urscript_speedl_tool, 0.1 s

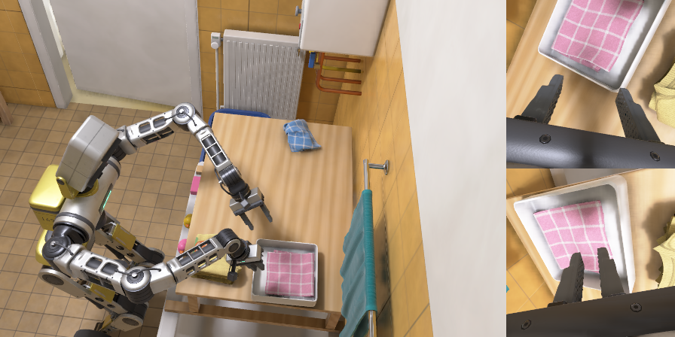R 78 1532 805, 47 88 5, -88 47 10, 18. L 86 1511 967, 51 78 -36, -86 49 -16, 64. Base. Camera 2484, 3 78 62, 100 -4 0

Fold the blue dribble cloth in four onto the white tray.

speedl(in_tool([0.000, 0.000, 0.000, 0.00, 0.00, 0.00]), a=5) # right
rq_move(213) # right
speedl(in_tool([-0.118, -0.040, -0.071, 0.32, -0.03, -0.53]), a=5) # left
rq_move(107) # left
set_base([0.000, 0.000, 0.00])
